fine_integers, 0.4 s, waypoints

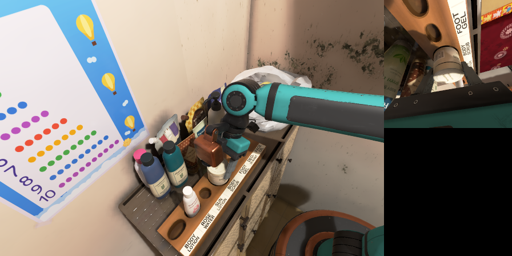R 517 180 83, 7 43 -90, -99 15 0, 63. Camera 306 447 601, 52 -48 -71, -76 -64 -13
51750,17960,8326,-18052,21046,4120,6321

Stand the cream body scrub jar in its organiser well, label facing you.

51749,17888,6695,-18044,21048,4111,5356
